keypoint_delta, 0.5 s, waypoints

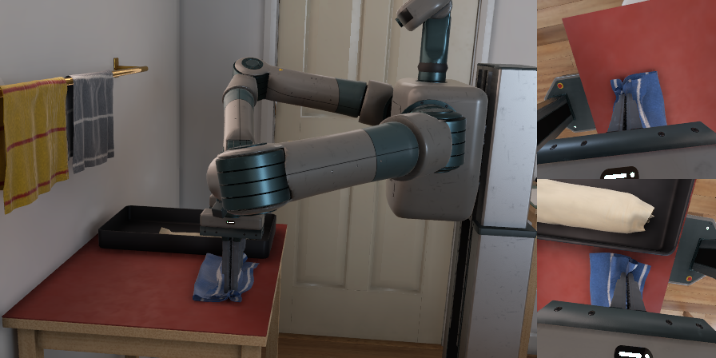R -58 525 1358, 0 100 0, 99 0 -11, 4. L -63 524 1209, 0 100 0, -99 0 11, 3. Base. Camera 539, 1 23 97, 100 -3 0

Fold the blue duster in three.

R497494500495501502504501501 L496494500504499500495499501 B500500500
